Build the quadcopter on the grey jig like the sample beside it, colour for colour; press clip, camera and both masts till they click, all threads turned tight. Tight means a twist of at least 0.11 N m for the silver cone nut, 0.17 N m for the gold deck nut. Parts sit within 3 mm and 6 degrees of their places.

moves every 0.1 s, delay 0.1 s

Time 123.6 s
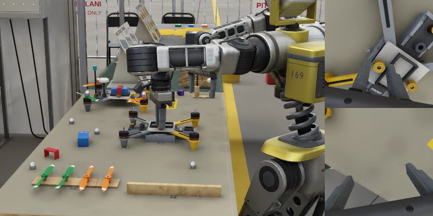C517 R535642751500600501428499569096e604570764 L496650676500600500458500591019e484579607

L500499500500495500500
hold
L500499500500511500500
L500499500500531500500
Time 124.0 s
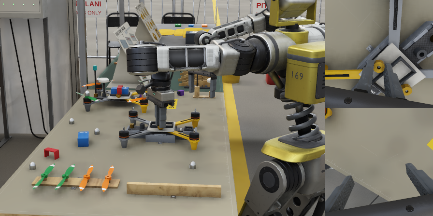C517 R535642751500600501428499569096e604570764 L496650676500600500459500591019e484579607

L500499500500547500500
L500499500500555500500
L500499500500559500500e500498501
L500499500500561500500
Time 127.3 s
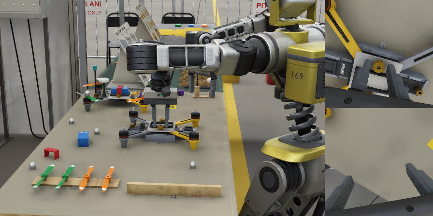C517 R535642751500600501428499569096e604570765 L496650676500600500400500499029e484578607

L500500500500456500500
L500500500500446500500
L500499500500441500500e500499499
L500499500500439500500
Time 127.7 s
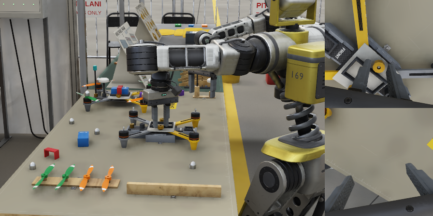C517 R535642751500600501428499569096e604570765 L496650676500600500416500446029e484579607

L500500500500439500500
L500500500500439500500
L500500500500443500500
Re500501500 L500500500500448500500e500497501
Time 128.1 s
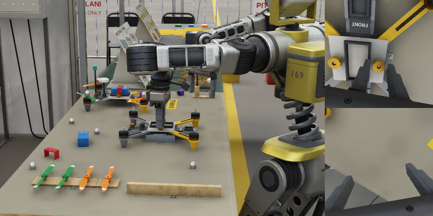C517 R535642751500600501428499569096e604570765 L496650676500600500500500400029e484579607

L500500500500462500471
L500499500500482500500
hold
hold
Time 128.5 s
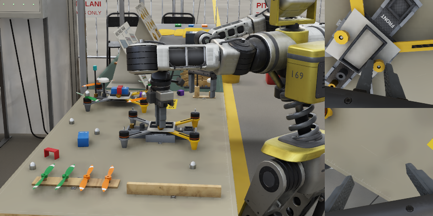C517 R535642751500600501428499569096e604570765 L496650676500600500543500410020e484578607

L500500500500509500500
L500500500500526500500
L500500500500543500500
L500500500500554500500
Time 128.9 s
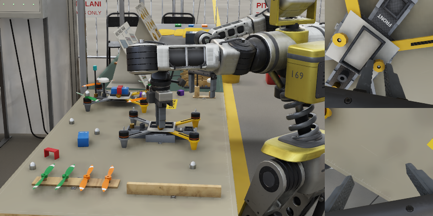C517 R535642751500600501428499569096e604570765 L496650676500600500519500402020e484578607

L500500500500554500500
L500500499500551500500
L500500499500537500500
L500500499500518500500
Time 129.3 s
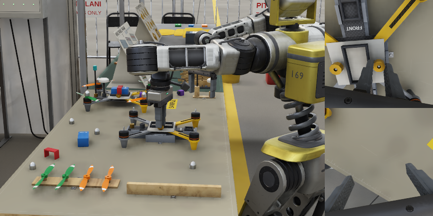C517 R535642751500600501428499569096e604570765 L496650676500600500449500414021e484579607

L500500499499506500500
hold
hold
L500500499500525500500e501495501
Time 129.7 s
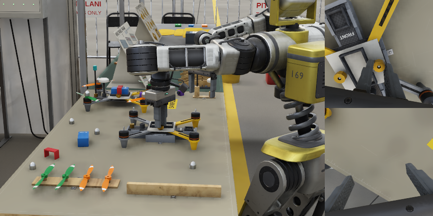C517 R535642751500600501428499569096e604570765 L496650676501600500441500419020e484579607

L500500499500545500500
L500500499500535500500
hold
L499500500500504500500
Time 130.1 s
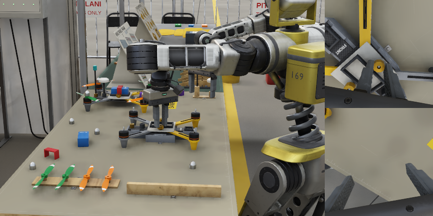C517 R535642751500600501428499569096e604571765 L496650676500600500414500449020e484578607

hold
hold
L500500500500501501514
hold
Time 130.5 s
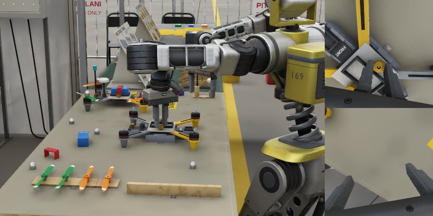C517 R535642751499600501428499569096e604571765 L496650676500600500413500451019e484578607

L500500500500501500500
hold
hold
hold
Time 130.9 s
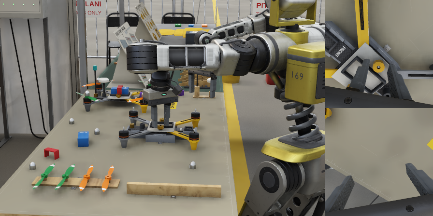C517 R535642751500600501428499569096e604571765 L496650676500600500412500452033e484578607

L496491494500495500500
L491483485500488500500
L483487470500475500500
L476496457500464500500
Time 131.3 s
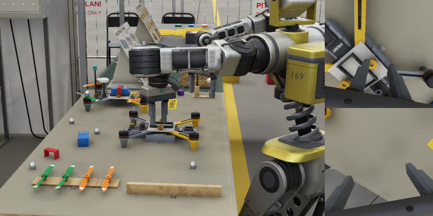C517 R535642751499600501428499569096e604571765 L492645669500600500423500436033e488581598

L470501449500457500500
L469502445500455500500
L468502444499454500500
L468502444499453500496
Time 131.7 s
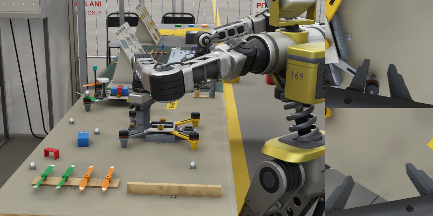C517 R535642751499600501428499569096e604571765 L481646650501600501470501405033e501590583

L468502444499453501500e532517480
L468502444499454501500e527515485
L468502445499454500500e520510490
L467502444499454500500e513506494
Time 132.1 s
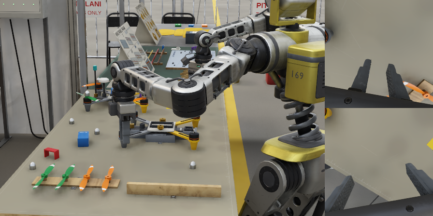C517 R535642751499600501428499569096e604570765 L466647622501600500546500411029e517598572

L467502445499454501500e508505497
L468502445499454501500e503503499
L470501449500457501500e498501501
L472501455499462501500e494499503
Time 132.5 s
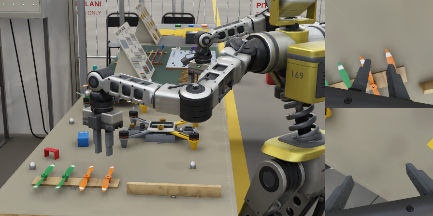C517 R535642751499600501428499569096e604570765 L453648599501600501591500459029e519600571

L477501464499469501500e492498504
L482500473499477501500e492498504
L489499486499488501500
hold
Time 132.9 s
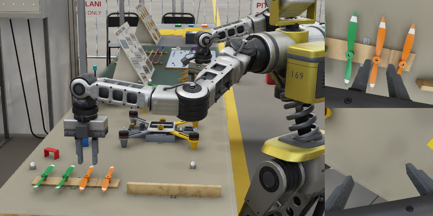C517 R535642751499600501428499569096e604570765 L446648587500600500600500493029e516599573

L499500500500500500500
L500500500500500500500
L500501500
L500508500
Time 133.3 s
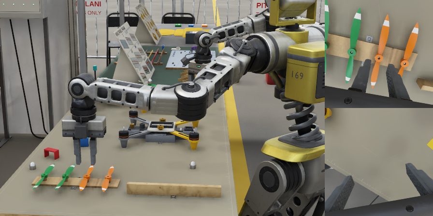C517 R535642751500600501428499569096e604570765 L445648587500600500600500493029e516599573

L500515500
L500519499
L500519500
L500516500
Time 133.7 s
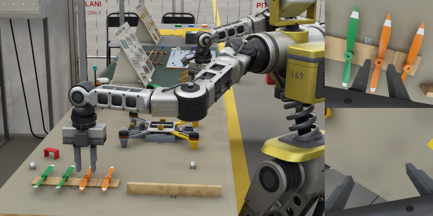C517 R535642751499600501428499569096e604570765 L446655587500600500600500493029e516600573

L500512500e502505501
L500506500
hold
hold
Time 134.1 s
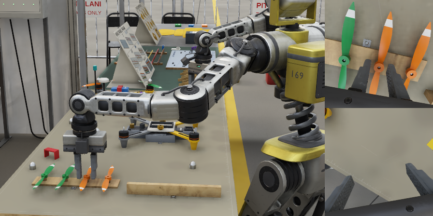C517 R535642751499600501428499569096e604570765 L446658587500600500600500493029e516601573

L500500500500500500470
hold
hold
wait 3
L500491500
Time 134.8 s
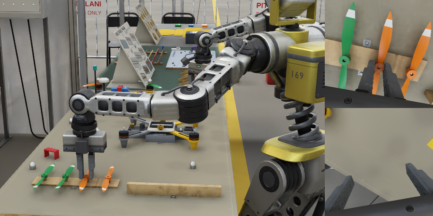C517 R535642751500600501428499569096e604570765 L446658587500600500600500493017e516601573

L500482502
L502476512500502500500
L505475525500504500500e497498501
L508479542500507500500e495499503
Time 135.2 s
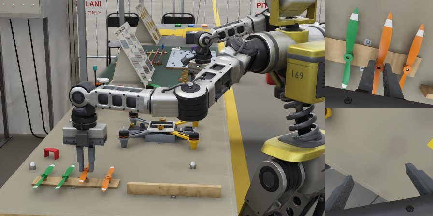C517 R535642751500600501428499569096e604570765 L446651590500600500600500491017e516599573

L510485555500510500500e490499506
L512489561500511500500
L512490562501511499500
L512490562501511499500
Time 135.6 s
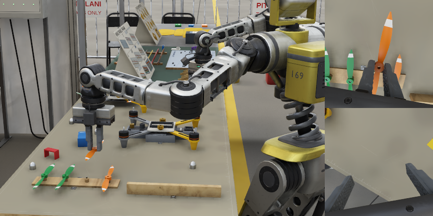C517 R535642751500600501428499569096e604570765 L450644613499600499597500477017e510597576

L512490562501511500500e475488518
L512492562500511500500e473484521
L512495562500511500500e471479525
L512498562500510499500
